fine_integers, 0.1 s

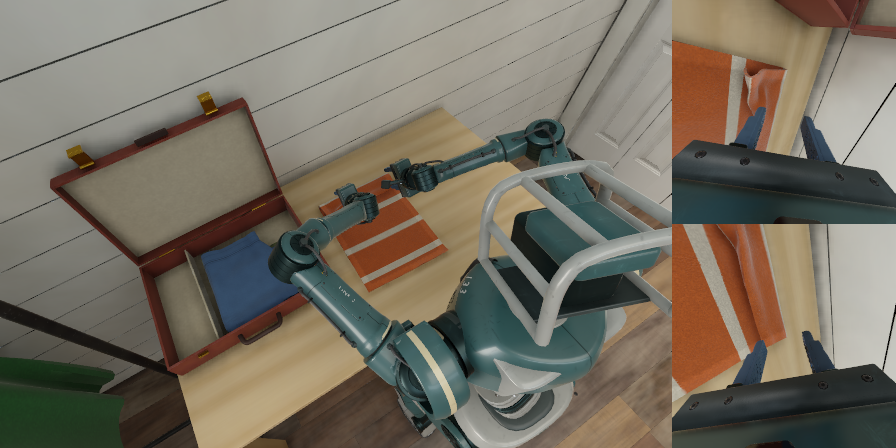R 589 -96 107, 72 0 -70, 70 1 72, 50. L 593 91 112, 72 1 -69, 69 0 72, 50. Base. Camera -16 360 1006, 51 -20 -84, -49 -87 -9
58887,-9616,10702,17440,17571,7405,5036,59303,9110,11157,17423,17554,7475,5008,0,0,0

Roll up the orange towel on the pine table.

58969,-9603,10624,17446,17581,7397,5036,59403,9087,11042,17430,17561,7466,5008,1496,0,0
